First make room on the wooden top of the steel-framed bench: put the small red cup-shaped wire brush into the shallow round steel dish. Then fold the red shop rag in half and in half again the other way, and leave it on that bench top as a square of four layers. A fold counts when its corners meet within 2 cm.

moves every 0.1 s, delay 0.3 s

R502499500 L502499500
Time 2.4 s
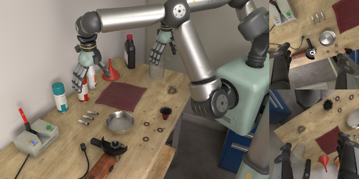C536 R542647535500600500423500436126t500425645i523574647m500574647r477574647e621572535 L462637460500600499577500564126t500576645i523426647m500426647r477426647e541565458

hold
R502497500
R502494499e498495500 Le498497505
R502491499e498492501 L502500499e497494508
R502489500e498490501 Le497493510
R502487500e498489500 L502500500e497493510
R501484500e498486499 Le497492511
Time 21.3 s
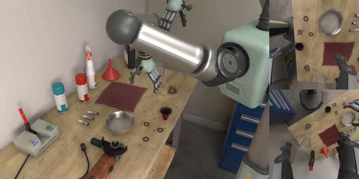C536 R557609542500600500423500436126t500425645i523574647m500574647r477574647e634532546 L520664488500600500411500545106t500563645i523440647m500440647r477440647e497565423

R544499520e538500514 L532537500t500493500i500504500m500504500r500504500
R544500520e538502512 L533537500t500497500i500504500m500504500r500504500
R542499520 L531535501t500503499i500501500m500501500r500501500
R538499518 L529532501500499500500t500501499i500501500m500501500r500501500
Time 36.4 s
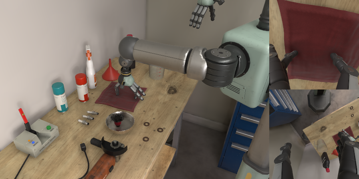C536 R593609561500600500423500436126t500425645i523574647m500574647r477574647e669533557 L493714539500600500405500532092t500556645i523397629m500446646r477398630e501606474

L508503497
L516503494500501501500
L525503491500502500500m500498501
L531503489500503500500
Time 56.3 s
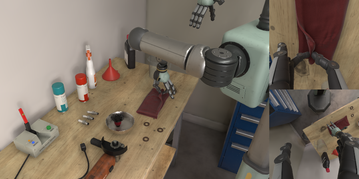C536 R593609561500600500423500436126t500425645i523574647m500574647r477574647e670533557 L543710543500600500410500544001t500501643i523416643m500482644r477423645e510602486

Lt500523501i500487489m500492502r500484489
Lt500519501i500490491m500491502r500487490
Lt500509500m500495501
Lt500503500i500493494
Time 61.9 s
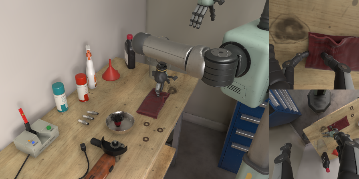C536 R594609560500600500423500436126t500425645i523574647m500574647r477574647e669533557 L543713548499600499457498410031t500528644i523397629m500479647r477398629e514608489

L500505498m500505500
Lm500506500
Lm500506500
Lm500506500
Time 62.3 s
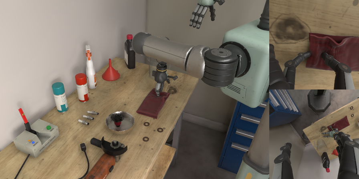C536 R594609561500600500423500436126t500425645i523574647m500574647r477574647e669533557 L543713548499600499457498410027t500529644i523397629m500484647r477398629e514608490

Lm500506500
Lm500506500
Lm500506500
Lm500507499
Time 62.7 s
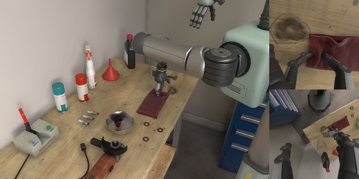C536 R594609561500600500423500436126t500425645i523574647m500574647r477574647e669533557 L543713548499600499457498410021t500529644i523397629m500490647r477398629e514608490

Lt500497500i500501501m500508497
Lt500488498i500503503m500518490r500503503
Lt500480494i500506505m500527482r500505504
Lt500479494i500506505m500526482r500506505
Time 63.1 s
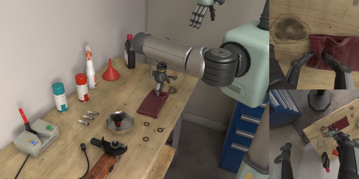C536 R594609561500600500423500436126t500425645i523574647m500574647r477574647e669533557 L543713548499600499457498410016t500529644i523397629m500496648r477398629e514608490

Lt500480494i500506505r500506505
Li500506505r500506505
Li500507505r500507505
Li500507505r500507504
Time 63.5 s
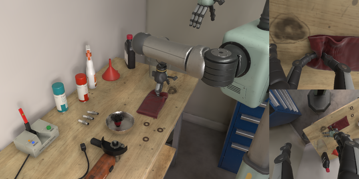C536 R593609560500600500423500436126t500425645i523574647m500574647r477574647e669533557 L543713547499600498457498410005t500525643i523403633m500502644r477403633e514608489

L501500499i500507504r500507504
L500492496i500507504r500507504
L497480492i500506504m500525483r500507504
L495466487t500481494i500507503r500507504
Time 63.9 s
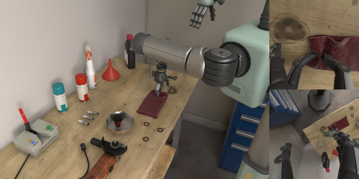C536 R593609560500600500423500436126t500425645i523574647m500574647r477574647e669533557 L543713547499600498457498410005t500525643i523410639m500502644r477411639e513608489

L492461479i500505502r500507503
L488465472501500500500i500502501m500526482e481471475
L484475465i500503501e480470470
L481487460501500499500t500481493e480482466
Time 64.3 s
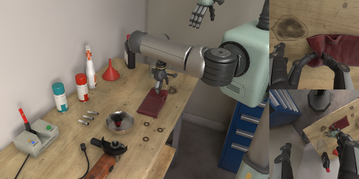C536 R593609561500600499423500436126t500425645i523574647m500574647r477574647e670533557 L541703544500600500457500410005t500524644i523419644m500502645r477419643e507601482

L482499463504500497500
L484509469510500495500e472515443
L487515474513500493500e474524436
L488517476514500493500e481524437
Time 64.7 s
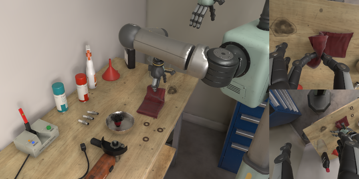C536 R594609561500600500423500436126t500425645i523574647m500574647r477574647e669532557 L534695528500600502457502410005t500524644i523422645m500502645r477423645e497593466

L490517479512500495500m500527481e489519446
L492516482508500497500e494513461
L493513485504500498500
L494513486
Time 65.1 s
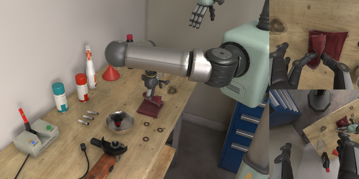C536 R593609560500600500423500436126t500425645i523574647m500574647r477574647e669533557 L529701518510597521458523412005t500523644i523423645m500501645r477423645e489603440

L496510490
hold
hold
L501499499
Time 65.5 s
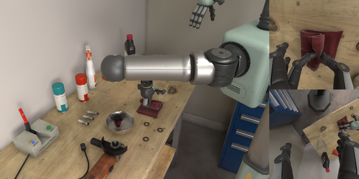C536 R593609561500600500423500436126t500425645i523574647m500574647r477574647e669533557 L526708512513596526459529414005t500523643i523423645m500501645r477423645e489606431

hold
L501499497
L501500493
L501501490
L502501490
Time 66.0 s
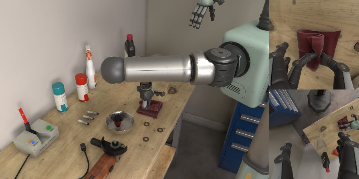C536 R593609560500600500423500436126t500425645i523574647m500574647r477574647e669533557 L525708511513596526459529414005t500523643i523423645m500501645r477423645e489606430

L502500492t500483495i500497499m500523484r500497499
Lt500492498i500489494m500504494r500490495
Lt500501501i500480488m500482501r500482490
Lt500505501m500475501r500483489
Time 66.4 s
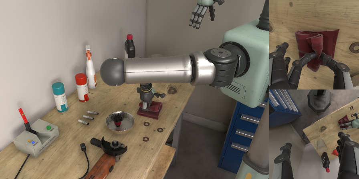C536 R593609560500600500423500436126t500425645i523574647m500574647r477574647e669533557 L526708508513596526459529414005t500523643i523423645m500501645r477423645e489606427

Lt500507502i500488492m500474501r500487491
L501499499501500501500i500492494m500484500r500490493
Lt500502500i500494495m500494500
L501500499500500500500m500500501r500496497
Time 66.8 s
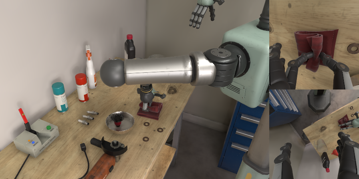C536 R593609561500600500423500436126t500425645i523574647m500574647r477574647e669533557 L526708507513596526459529414024t500524644i523405635m500483646r477406635e489606427

L500499498499500500500
L498498495497500501500m500501500
L496497490493500503500
L495497485490500505500
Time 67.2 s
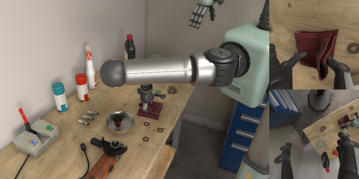C536 R593609560500600500423500436126t500425645i523574647m500574647r477574647e669533557 L526709507513596527458529414037t500527645i523398629m500473647r477397629e489606426

L493496481489500506500
L491496477489500506500
L491491477490500505500t500504500m500496500
L492483480491500504500t500508500m500493500e501484507
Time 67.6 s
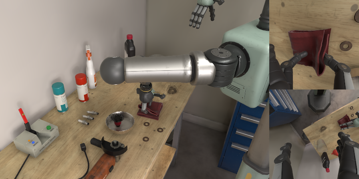C536 R593609560500600500423500436126t500425645i523574647m500574647r477574647e669533557 L523708501508598516457518411036t500527644i523397629m500474647r477397629e489604430

L496471489493500503500t500511500m500490500
L501459499t500512500m500489500
L505454506t500513500m500488500
L505456507t500513500m500488500e503472503
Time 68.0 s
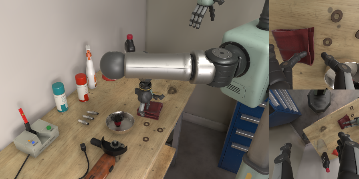C536 R593609560500600500423500436126t500425645i523574647m500574647r477574647e669533557 L518702492501600502456502410045t500532645i523397629m500469647r477397629e489597432

L505463505500500499500m500491500e505468503
L504473504e506470504
L502485502e505480504
L501493500e502493502
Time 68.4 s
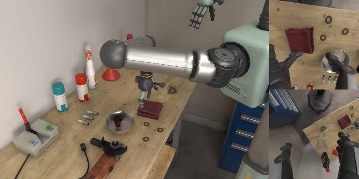C536 R593609561500600500423500436126t500425645i523574647m500574647r477574647e669533557 L519684494500600500457500410072t500545645i523397629m500456647r477397629e490586431

L501498500e500499501
hold
hold
hold
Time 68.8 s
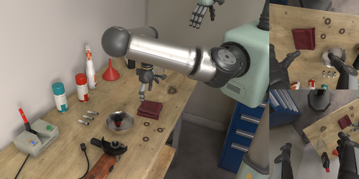C536 R593609561500600500423500436126t500425645i523574647m500574647r477574647e669533557 L520678495500600500457500410079t500549645i523397629m500453647r477397629e491581432

hold
L502499500
hold
hold
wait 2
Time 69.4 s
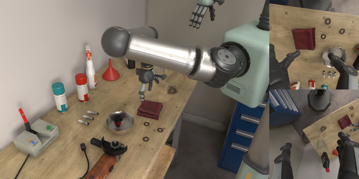C536 R593609560500600500423500436126t500425645i523574647m500574647r477574647e669533557 L520678495500600500457500410079t500549645i523397629m500453647r477397629e491580432

hold
hold
hold
hold
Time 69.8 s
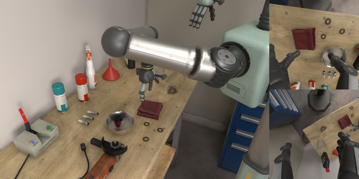C536 R593609560500600500423500436126t500425645i523574647m500574647r477574647e669533557 L520678495500600500457500410079t500549645i523397629m500453647r477397629e491580432

hold
hold
hold
hold
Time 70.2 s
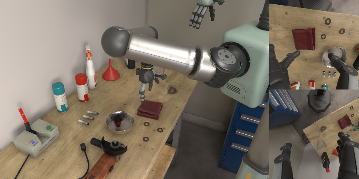C536 R593609560500600500423500436126t500425645i523574647m500574647r477574647e669533557 L520678495500600500457500410079t500549645i523397629m500453647r477397629e491580432

done
